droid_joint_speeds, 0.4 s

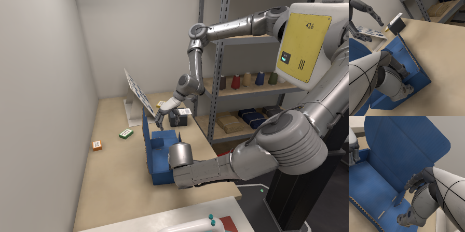R joints 70 44 -107 106 21 -52 97, 617 -95 155, -3 -4 -100, 96 28 -4, 64, tips 12 11 134, 25 91 136, 7 91 135, -11 91 132. L joints 55 42 -96 66 -42 29 85, 592 135 54, 7 0 -100, -3 100 0, 3, tips 17 -39 134, 25 -58 136, 6 -59 135, -11 -58 131. Torso joints 913. Base. Camera 643 725 700, -6 -86 -51, -100 7 0

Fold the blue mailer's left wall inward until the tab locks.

[-0.14, -0.04, 0.14, 0.09, 0.12, -0.61, 0.46, 0.38, 0.000, 0.000, 0.000, 0.000, 0.000, 0.000, 0.000, 0.000, 0.000, 0.000, 0.000, 0.000, 0.00, 0.00, 0.00, 0.00, 0.00, 0.00, 0.00, 1.00, 0.000, 0.000, 0.000, 0.000, 0.000, 0.000, 0.000, 0.000, 0.000, 0.000, 0.000, 0.000, 0.000, 0.000, 0.000, 0.000]
